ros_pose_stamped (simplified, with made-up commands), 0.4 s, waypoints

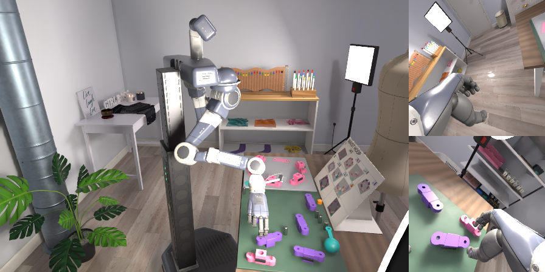R 72 -547 107, 0 1 -100, -42 -91 -1, 49, tips 15 15 124, 24 79 126, 6 79 126, -10 40 66, -21 39 59. L 302 471 212, 0 0 -100, -100 -8 0, 49, tips 15 -15 124, 21 -79 125, 4 -79 125, -12 -79 122, -28 -81 109. Base. Camera -400 -1278 849, 31 87 -38, 94 -35 -4
right_pose: {position: {x: 0.0722, y: -0.5469, z: 0.1073}, orientation: {x: -0.977, y: 0.212, z: 0.002, w: 0.004}}
right_gripper: {position: 0.0489}
right_thumb: {thumb_x: 0.0146, thumb_y: 0.0147, thumb_z: 0.1245}
right_index: {index_x: 0.0238, index_y: 0.0786, index_z: 0.1255}
right_middle: {middle_x: 0.0064, middle_y: 0.0786, middle_z: 0.1259}
right_ring: {ring_x: -0.0099, ring_y: 0.0399, ring_z: 0.0659}
right_little: {little_x: -0.0211, little_y: 0.0393, little_z: 0.0592}
left_pose: {position: {x: 0.3023, y: 0.4706, z: 0.2121}, orientation: {x: -0.736, y: 0.677, z: 0.000, w: 0.000}}
left_gripper: {position: 0.0485}
left_thumb: {thumb_x: 0.0151, thumb_y: -0.0152, thumb_z: 0.1243}
left_index: {index_x: 0.0210, index_y: -0.0787, index_z: 0.1254}
left_middle: {middle_x: 0.0041, middle_y: -0.0787, middle_z: 0.1253}
left_ring: {ring_x: -0.0124, ring_y: -0.0794, ring_z: 0.1216}
left_little: {little_x: -0.0276, little_y: -0.0814, little_z: 0.1091}
base: {forward: 0.0000, left: 0.0000, turn_left: 0.000}

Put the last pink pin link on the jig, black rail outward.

right_pose: {position: {x: 0.0431, y: -0.6082, z: 0.0888}, orientation: {x: -0.949, y: 0.315, z: 0.000, w: 0.002}}
right_gripper: {position: 0.0491}
right_thumb: {thumb_x: 0.0147, thumb_y: 0.0138, thumb_z: 0.1245}
right_ring: {ring_x: -0.0100, ring_y: 0.0399, ring_z: 0.0659}
right_little: {little_x: -0.0209, little_y: 0.0392, little_z: 0.0592}
left_pose: {position: {x: 0.3030, y: 0.4705, z: 0.2119}, orientation: {x: -0.735, y: 0.678, z: 0.000, w: 0.000}}
left_thumb: {thumb_x: 0.0152, thumb_y: -0.0153, thumb_z: 0.1244}
left_index: {index_x: 0.0210, index_y: -0.0790, index_z: 0.1255}
left_middle: {middle_x: 0.0041, middle_y: -0.0789, middle_z: 0.1253}
left_ring: {ring_x: -0.0125, ring_y: -0.0792, ring_z: 0.1216}
left_little: {little_x: -0.0275, little_y: -0.0813, little_z: 0.1091}
base: {forward: 0.0005, left: 0.0000, turn_left: 0.001}
